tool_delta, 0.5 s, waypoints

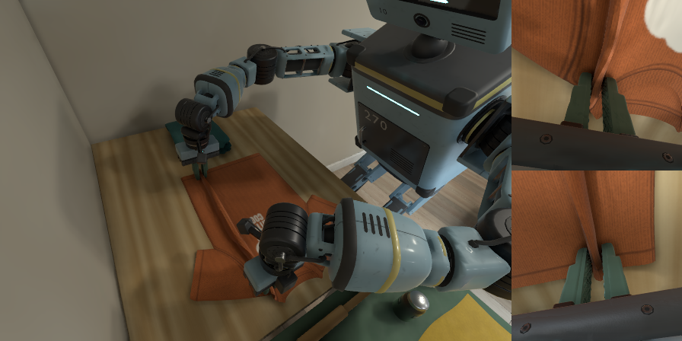R -131 521 529, 0 100 0, -85 0 -52, 13. L 70 521 203, 0 100 1, 85 -1 53, 13. Base. Camera 536, 5 68 73, 100 -8 0

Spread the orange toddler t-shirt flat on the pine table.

R500500504501500500494 L499499503500500500494
